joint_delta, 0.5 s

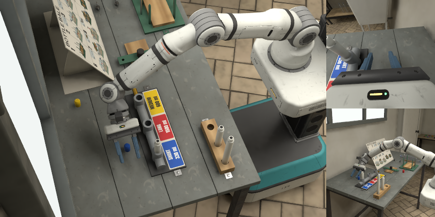R joints -2 63 63 63 68 60, 757 211 57, 2 83 -56, 100 -2 0, 46. Torso joints 499. Base. Camera 937 976 1617, -19 -49 -85, -94 34 1

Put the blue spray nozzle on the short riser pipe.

R545492518482528473500 B500500500
